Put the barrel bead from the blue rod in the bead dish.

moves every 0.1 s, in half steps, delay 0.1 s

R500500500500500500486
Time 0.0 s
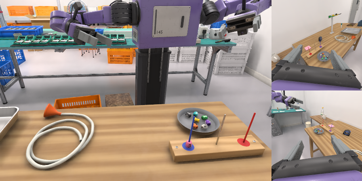C528 R469539421586528457462478410094e418530529 L585525409448521417425534556094e669498515

R511504489502498496500
R525512471505494493494
R546522448509490489500
R564530425513488486495
R577536411514488487500
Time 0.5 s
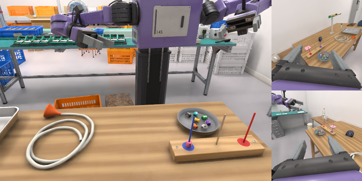C528 R474541415589525461465483408069e415530522 L585525409448521417425535556094e669498515

R583538405515490489494
R583538405516492494500
R582538404516496498494
R581540402514500502500
R581540400516506504494
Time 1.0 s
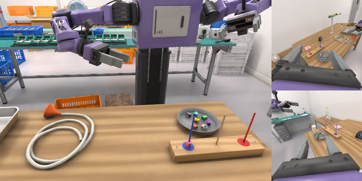C528 R491549394593523471471496404057e408526490 L584525409448521417425535556094e669498515

R579544399515510511500
R579544399515512515495
R578548398514516519500
R578550398515520521494
R577554400513526525500
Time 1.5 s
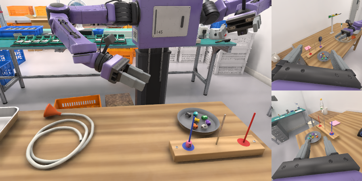C528 R508559372588535469465504406040e415519460 L585525409448521417425535556094e669498515

R573556403514528528500
R569554408514532530500
R565554412513532531500
R554548423511532531500
R542542435507530529500
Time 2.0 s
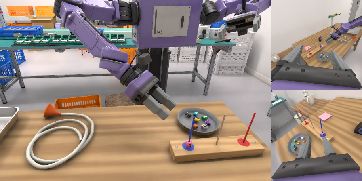C528 R524572352572556458446506416040e434508437 L584525409448521417425535556094e669498515

R529530451506524522500
R521520465504518517500
R511512479502512510500
hold
hold
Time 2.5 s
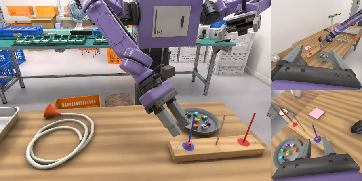C528 R530577343557566451434501425040e455497427 L585525409448521417425534556094e669498515

hold
R503502499
R512512492
R522526483
R527534477
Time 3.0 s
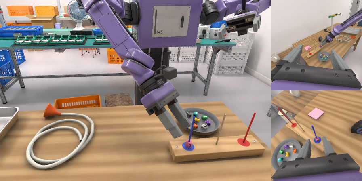C528 R531579342556566451434500425040e457497426 L585525409448521417425535556094e669498515

R530534476500500500492
R521526481
R516518487
hold
hold
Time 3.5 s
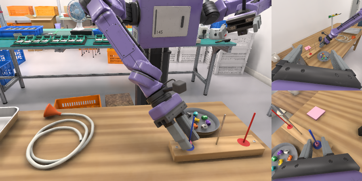C528 R536585337556567451434501425032e463504423 L585525409448521417425534556094e669498515

hold
R500500500500500500476
hold
hold
hold
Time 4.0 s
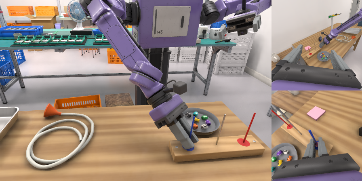C528 R536585337556567451434501425015e464504422 L585525409448521417425534556094e669498515

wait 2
R500486500
R500470500
R500442500
R501422503
R500408500
R500406500
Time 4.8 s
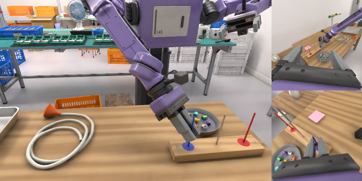C528 R536577337556566451434500425015e463498424 L585525408448521417425534556094e669498515

R502408501
R501414503e495454522
R503428514499496502500
R506450533501490503500
R508480558501484503500
